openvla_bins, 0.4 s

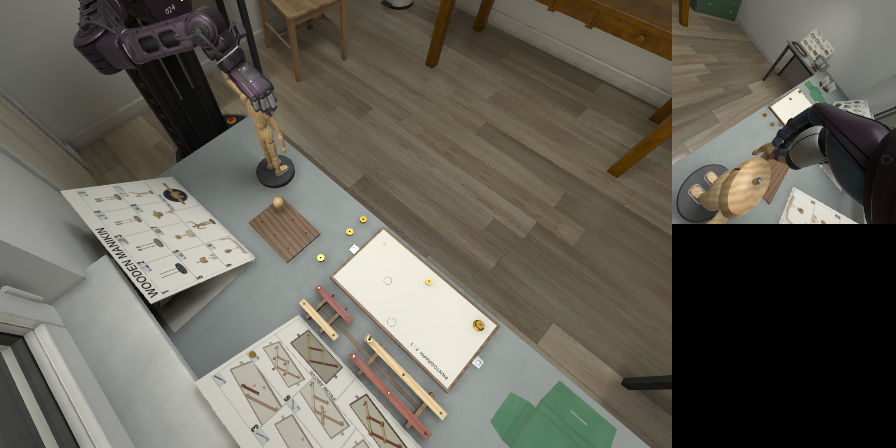R -169 -281 804, 2 46 89, 84 47 -27, 1, tips 13 32 104, 20 46 105, 5 47 104, -8 34 55, -18 33 50. Base. Camera 1606, -2 -46 -89

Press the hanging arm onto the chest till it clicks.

126 129 133 128 128 128 0 128 128 127 128 128 128 128 129 128 128 127 128 128 127 128 128 128 128
